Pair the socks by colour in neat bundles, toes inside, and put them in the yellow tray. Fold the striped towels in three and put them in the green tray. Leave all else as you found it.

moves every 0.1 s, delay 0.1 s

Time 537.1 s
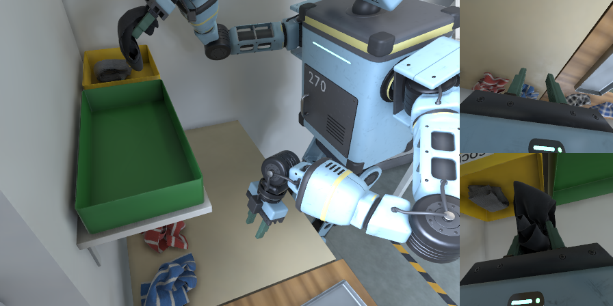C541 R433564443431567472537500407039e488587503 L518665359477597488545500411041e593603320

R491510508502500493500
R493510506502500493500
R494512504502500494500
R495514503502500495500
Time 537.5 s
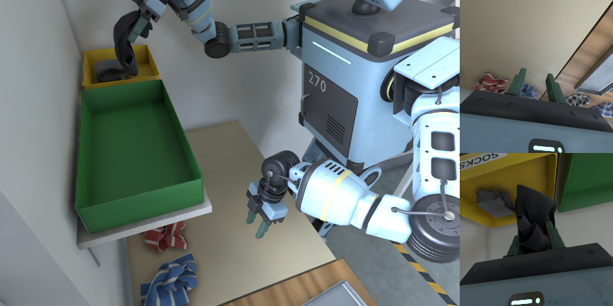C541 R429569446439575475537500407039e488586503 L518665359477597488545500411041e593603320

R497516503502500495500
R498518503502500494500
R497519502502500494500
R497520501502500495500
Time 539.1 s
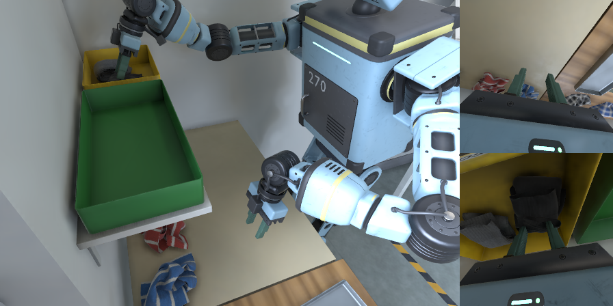C541 R416595444459590484537500407039e489585494 L518665359477597488545500411041e593603320

R490510496
R490510496
R492509497
R493509497
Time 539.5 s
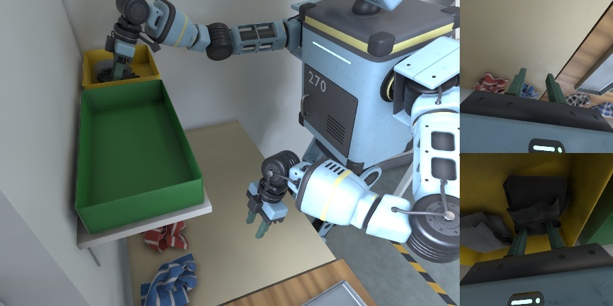C541 R412600442459590484537500407039e490584492 L518665359477597488545500411041e593603320

R494507497
R496505498
R497504500
hold
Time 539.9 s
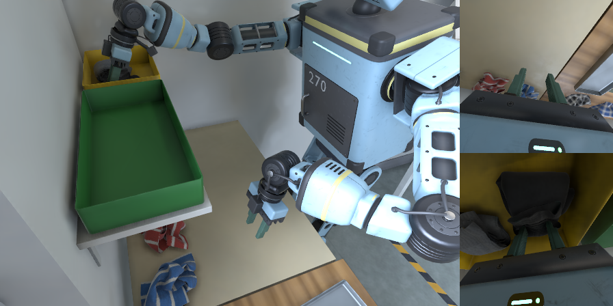C541 R410601441459590484537500407039e490583490 L518665359477597488545500411041e593603320

hold
hold
R500500500500500499503
R500496501
R501492501
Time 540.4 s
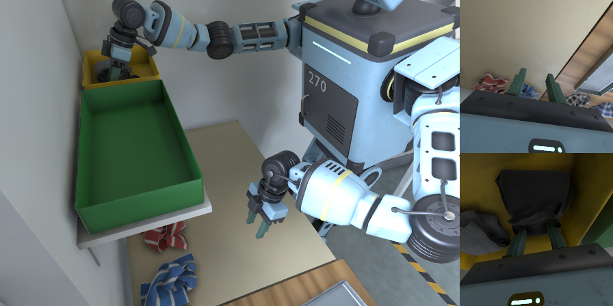C541 R410601441460590484537500407042e490582490 L518665359477597488545500411041e593603320

R502490501500500499500
R503487501
R504487501501500499503
R505487501501500498500
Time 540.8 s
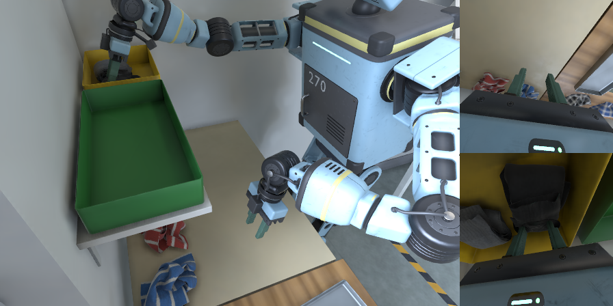C541 R411595442461591485537500407045e490578489 L518665359477597488545500411041e593603320

R505487501501500498503
R505488502501500498500
R507488503501500497503
R509488505501500496500
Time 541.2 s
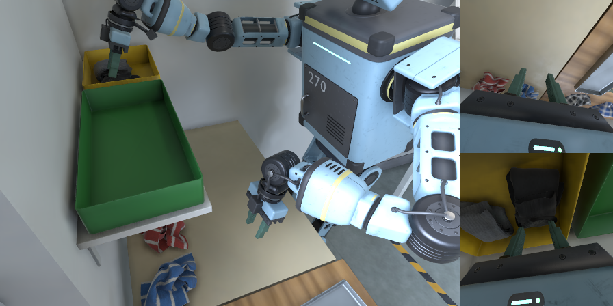C541 R414590443464592486537500407051e491573488 L518665359477597488545500411041e593603320

R511487506501500496503
R512488506502500495500
R512487506502500494503
R512488506502500495500
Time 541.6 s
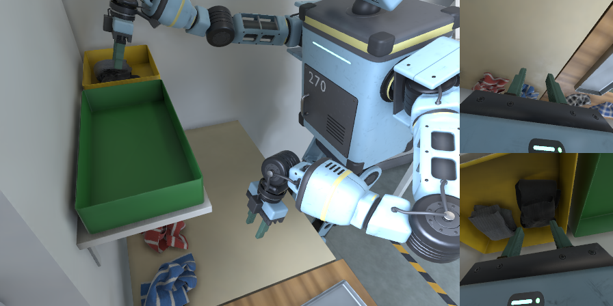C541 R418584445471595488537500407057e491569488 L518665359477597488545500411041e593603320

R510491505502500496503
R507494504501500497500
R505496502501500498500
hold
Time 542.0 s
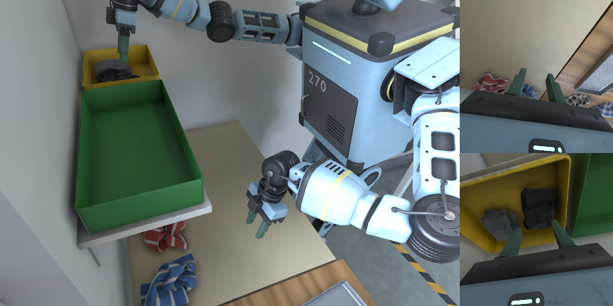C541 R422581447475596490537500407060e492567488 L518665359477597488545500411041e593603320

R501499500
hold
hold
R497502500500500500504
R494504499499500501509
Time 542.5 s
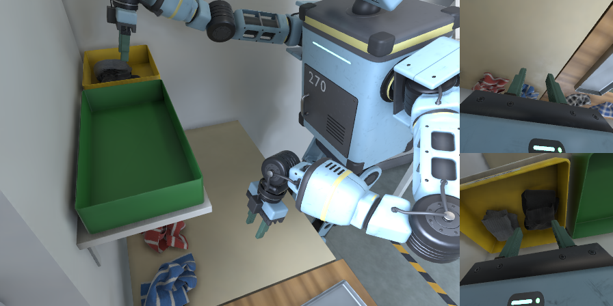C541 R422581447475596491537500407060e492566488 L518665359477597488545500411041e593603320

R491506497499500503500
R489507497499500503504
R488507497498500504500
R488507497498500504504
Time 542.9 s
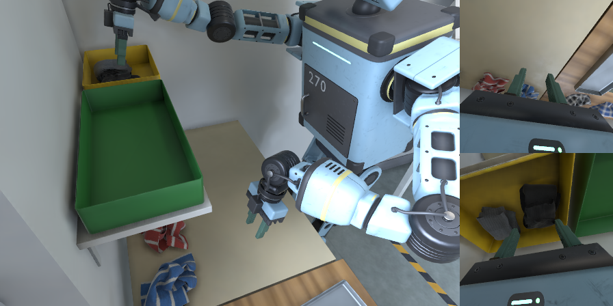C541 R418583446472595489537500407073e492567488 L518665359477597488545500411041e593603320

R487508497499500504500
R488507496499500504504
R490507496499500504500
R491507497499500503504
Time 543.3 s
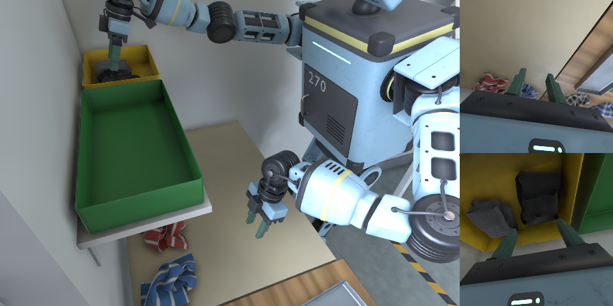C541 R413587445466593487537500407081e492568487 L518665359477597488545500411041e593603320

R493505499499500502500
R495502499
hold
hold
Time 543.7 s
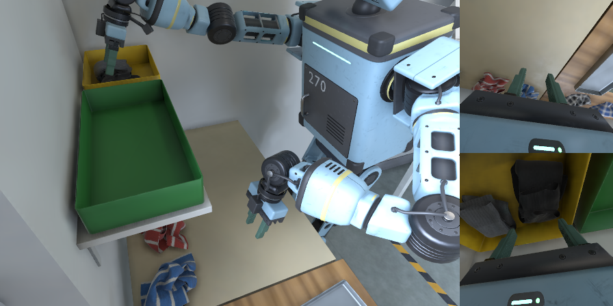C541 R410589444464592486537500407085e492567486 L518665359477597488545500411041e593603320

hold
hold
R498501498500500501488
R497502495499500501475
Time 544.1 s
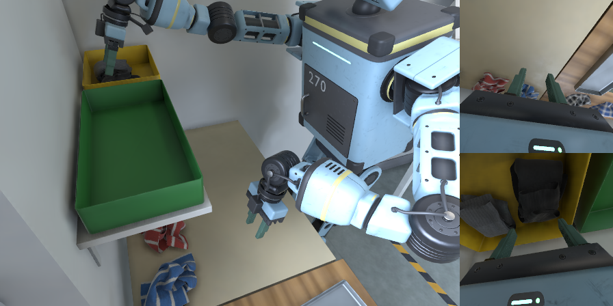C541 R410589444463592486537500407078e492567486 L518665359477597488545500411041e593603320

R497503493499500501500
R496503492500500502484
R496504492500500502500
R497505493499500501488
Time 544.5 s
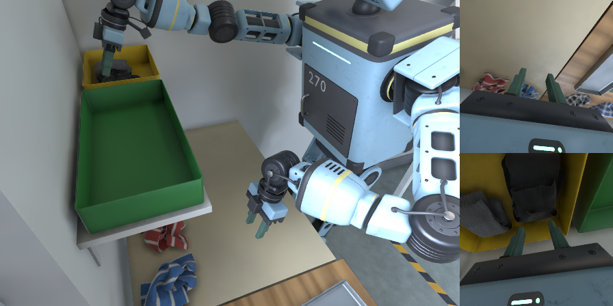C541 R408590440461591485537501407048e494565483 L518665359477597488545500411041e593603320

R497506494
R498506495500500501500
R499506497
R499510500
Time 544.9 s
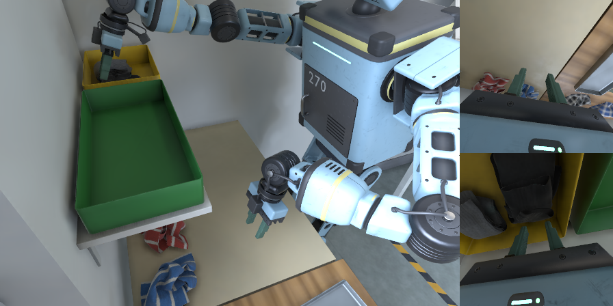C541 R407593438461591485537501407035e494565481 L518665359477597488545500411041e593603320

R500511501
R501512501
R501510500
R501507500
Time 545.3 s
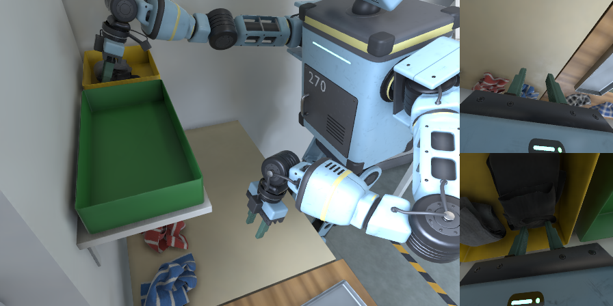C541 R408598438460591485537500407035e492572484 L518665360477597488545500411041e593603320

R502505500500500499500
R503503501
R505502501500500498500
R507502502501500498500
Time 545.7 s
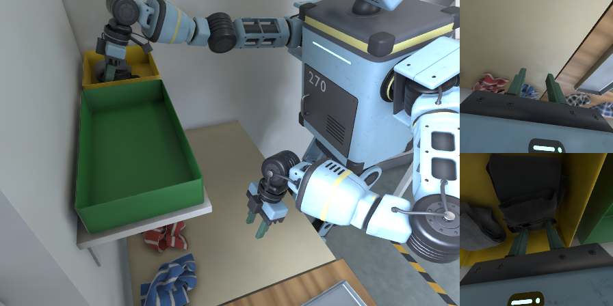C541 R409599439462591485537500407035e492575485 L518665359477597488545500411041e593603320

R509501503501500498500
R509501503501500497500
R508501503501500497500
R509500502501500497500
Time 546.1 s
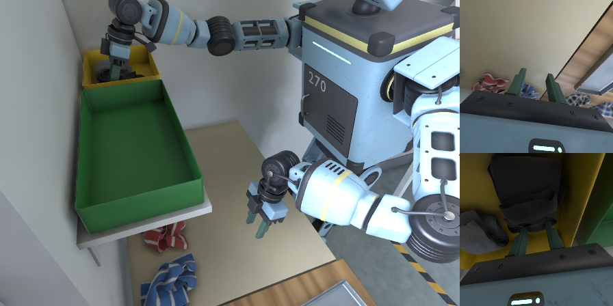C541 R413599440465593486537500407035e491578487 L518665359477597488545500411041e593603320

R509501503501500497500
R509500503501500498500e498503507
R509500503501500497500e498503507
R509500504501500497500e498503504
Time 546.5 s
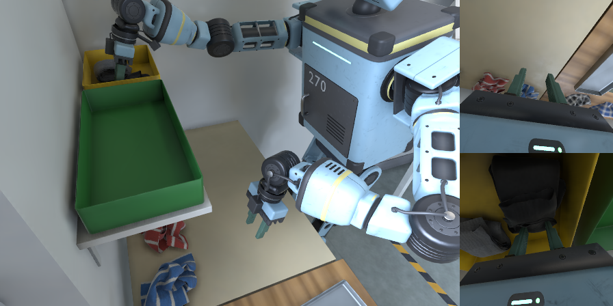C541 R417599441469594488537500407035e490580489 L518665359477597488545500411041e593603320

R508501503501500497500
R507498502501500498500
R506501502501500498500
R504501502
